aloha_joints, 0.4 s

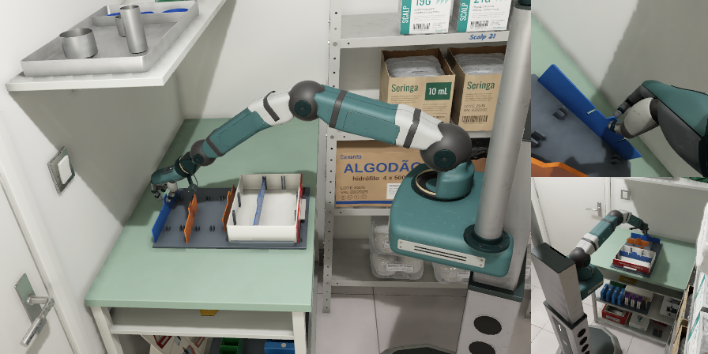R joints -7 67 59 2 -15, 851 101 78, 28 -12 -95, 92 32 23, 2, tips 15 35 124, 16 59 125, 7 44 74. Torso joints 709. Base. Camera -49 1082 920, 41 -75 -53, -90 -43 -8
[-0.120, 1.172, 1.026, 0.040, -0.260, 0.02, 0.015, 0.035, 0.124, 0.016, 0.059, 0.125, 0.007, 0.044, 0.074, 0.709, 0.000, 0.000, 0.000]

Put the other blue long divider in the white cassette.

[-0.120, 1.183, 1.022, 0.032, -0.260, 0.00, 0.015, 0.039, 0.124, 0.016, 0.054, 0.125, 0.007, 0.043, 0.073, 0.709, 0.000, 0.000, 0.000]
